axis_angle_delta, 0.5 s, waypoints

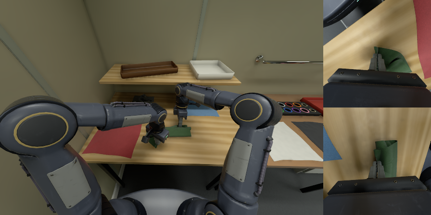R 476 -114 28, -24 0 -97, -97 3 24, 2. L 366 20 13, 0 0 -100, 59 80 0, 2. Base. Head 0 42. Camera 56 0 549, 74 0 -67, 0 -100 0

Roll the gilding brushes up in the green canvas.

right position: 0.0 0.0 0.0; gripper: 0.3
left position: 0.2 0.3 -0.1; rotation: 0.63 0.05 -0.77 0.5; gripper: 0.4
head: 0.0 0.1
